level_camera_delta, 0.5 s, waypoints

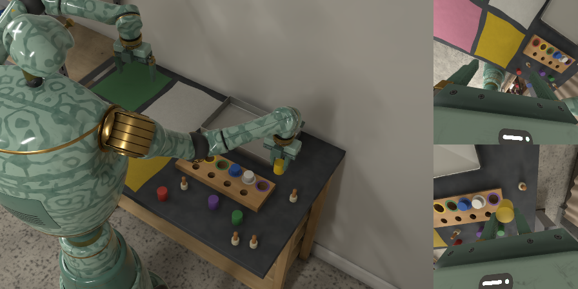R 208 1233 1011, 0 100 -1, 86 0 -51, 35. L -264 1024 1224, 0 100 0, 94 0 -35, 110. Base. Camera 1413, 0 75 66, 100 0 0

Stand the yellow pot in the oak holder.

R339544599500486500482 L500500500 B500500500
